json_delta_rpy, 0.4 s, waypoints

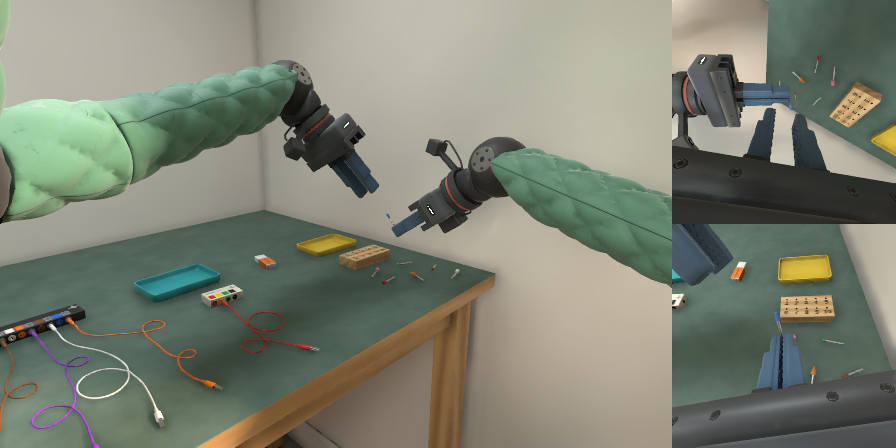R 816 258 104, 44 68 -60, 87 -48 9, 2. L 800 321 179, 14 -61 -78, 58 69 -43, 21. Camera 46 244 327, 95 16 -27, 17 -99 -1

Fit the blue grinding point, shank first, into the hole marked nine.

{"right": {"position": {"x": 15.1, "y": -8.6, "z": 10.3}, "rotation": {"roll": 12.7, "pitch": -1.1, "yaw": -10.7}, "grip": 0.00}, "left": {"position": {"x": 39.5, "y": -33.1, "z": -15.9}, "rotation": {"roll": 0.1, "pitch": -0.2, "yaw": 0.2}}}
